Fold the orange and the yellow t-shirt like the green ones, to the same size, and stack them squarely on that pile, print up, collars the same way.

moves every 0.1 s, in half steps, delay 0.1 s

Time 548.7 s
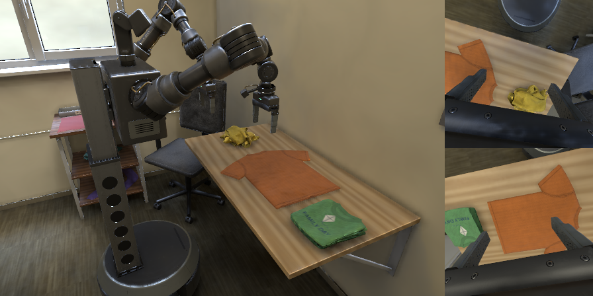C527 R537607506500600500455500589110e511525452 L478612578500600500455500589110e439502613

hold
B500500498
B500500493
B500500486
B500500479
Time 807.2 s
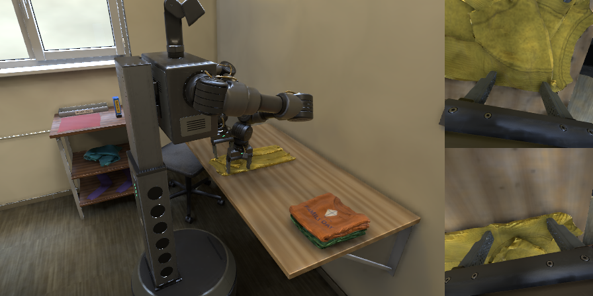C527 R515676540494599513408500461096e571586507 L498675572509598481408500461078e500581642

R512462505 L511466503500500500503
R515464508 L516466505
R514472506 L514474506
R509484503 L510484505
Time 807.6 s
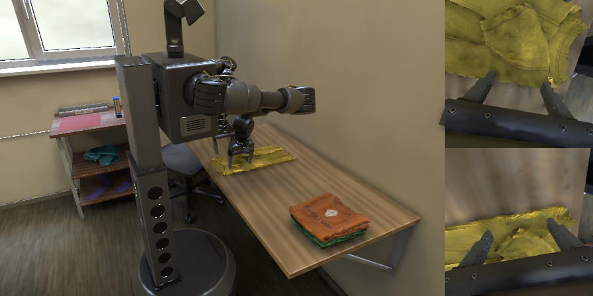C527 R517669542494599513408500461096e572579507 L500668573509598481408501461081e501574643

hold
hold
hold
R510496505500500500460 L511498503500500500461
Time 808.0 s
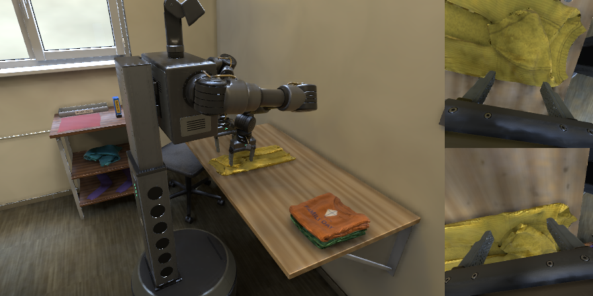C527 R518667542494599513408500461096e573578507 L501667574509598481408501461081e501573643

R522494510498500501460 L524494509e497482505
R538490515498500501460 L541490516501500502500
R551488521498500501465 L554490523
R566486529498500501500e514470477 L570488528499500503500
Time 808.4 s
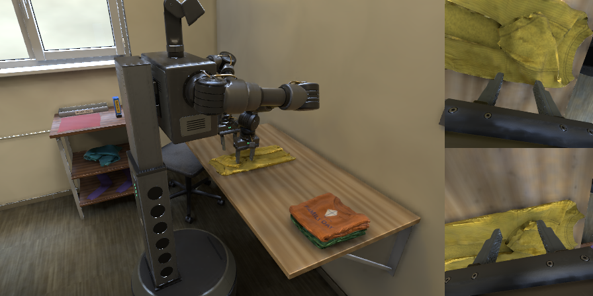C527 R523666544494599512408499461056e574576504 L507666576508598481408500461047e501570644

R576488532498500501500 L579488531
R583490534496500501500 L587488535499502503500
R583492534496500501500 L587492535
R583494536496500501500 L589496534499500503500
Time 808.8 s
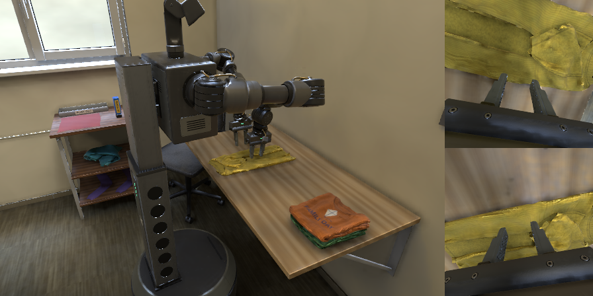C527 R541663552493599509408497461042e577570499 L526663584506598480408498462042e499565646

R584498538496498501500 L591498534499500503500e515488482
R589502541494498502500 L596502536499500504500
R593504541494500502500e489488531 L600504537
R595508541494500502500 L600508537499500504500
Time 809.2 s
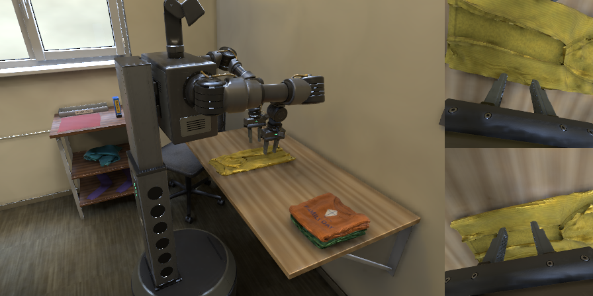C527 R556663559491599506408494460042e576569501 L542663590503598479408495462042e502563643

R593510539494500502500 L597512534499502504500
R585514536494500500500 L590514532
R575516530 L578516527501500502500
R558520523 L562520522
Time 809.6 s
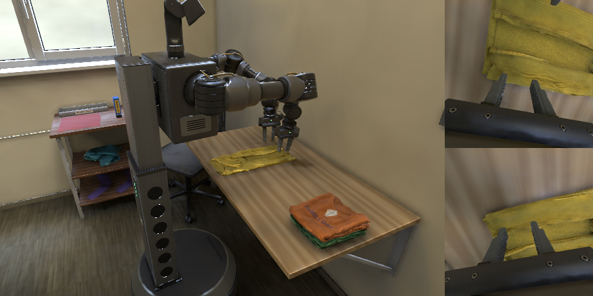C527 R575666567490599501409491460042e572569510 L561666597500598479408492463042e509566632

R545524517 L545524517
R531528513 L533526512
R522530510 L523528507
R513526506 L514526506
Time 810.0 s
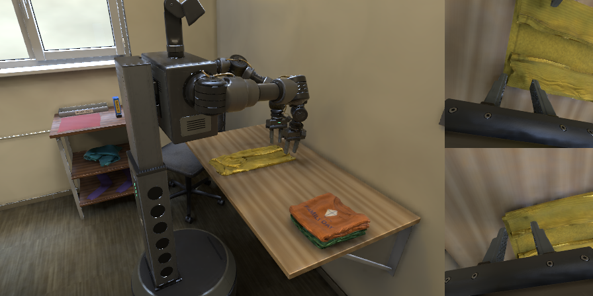C527 R583672570490599501409491460042e565575520 L571671600499598479408491463042e515573620

R508518504500500500500 L508518504
R503510501 L503510501
hold
hold
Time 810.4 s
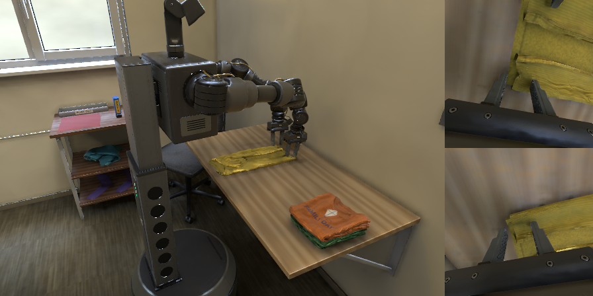C527 R585674571490599501409491460042e564577522 L572674601500598479408492462042e516575618

hold
R502506499 L500504500
R502512499 L501510502
R500518500 L501516502
R500518500 L503518503
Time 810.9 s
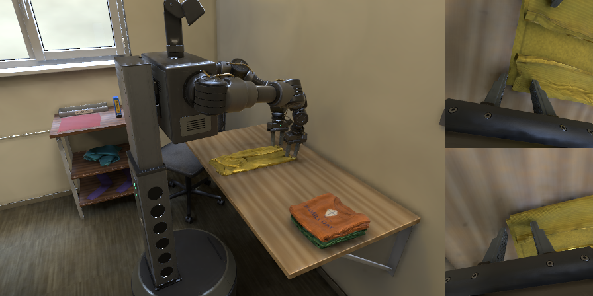C527 R585675571490599501409491460042e563578522 L572675601500598479408492462042e516576618

R500516500 L503518503
R503514501 L503514503
L500508500
R500504500
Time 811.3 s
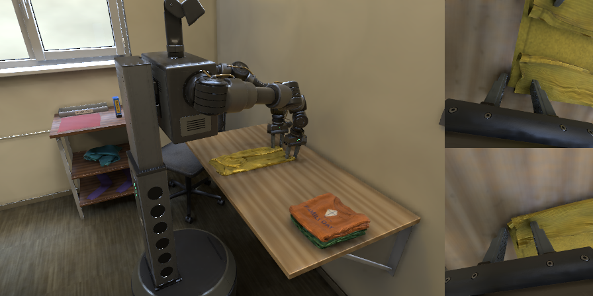C527 R585678571490599501409491460042e562581523 L572678602500598479408492462042e516579616

hold
hold
R500504500500500500497 L500504500500500500497
hold
hold
